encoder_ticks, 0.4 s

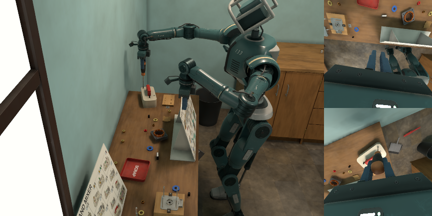R joints 81 42 -79 55 -100 90 -149, 587 -385 233, 0 -3 -100, -32 -95 3, 28. L joints 94 61 -76 106 -83 106 28, 428 298 371, 0 0 -100, -32 -95 0, 13. Torso joints 474. Base. Camera 684 1620 1275, -9 -82 -56, -99 10 2
2968,2530,1147,2678,911,3076,351,28,3112,2746,1185,3258,1100,3254,2363,13,474,0,0,2048

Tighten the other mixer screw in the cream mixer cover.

2975,2531,1147,2681,912,3082,341,0,3112,2748,1185,3260,1100,3254,2363,13,474,0,0,2048
